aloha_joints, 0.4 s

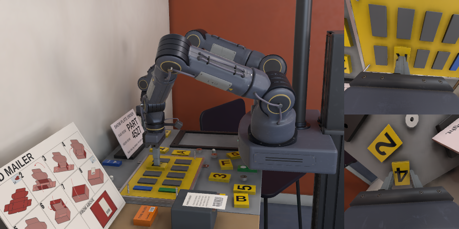R joints 2 68 -21 58 -1 52 27, 617 -294 821, 0 0 -100, 59 81 0, 43. L joints 14 59 29 100 -66 50 -122, 468 121 838, 0 0 -100, 1 100 0, 0. Torso joints 572. Base. Camera 91 1421 1413, 22 -93 -28, -97 -22 -4
[0.240, 1.034, 0.510, 1.741, -1.160, 0.879, -2.125, 0.00, 0.033, 1.186, -0.363, 1.015, -0.015, 0.901, 0.471, 0.39, 0.572, 0.000, 0.000, 0.000]

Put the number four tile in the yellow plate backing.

[0.336, 0.840, 0.519, 1.862, -1.065, 0.866, -2.008, 0.00, -0.092, 1.020, -0.377, 1.170, -0.038, 0.942, 0.504, 0.30, 0.572, 0.000, 0.000, 0.000]
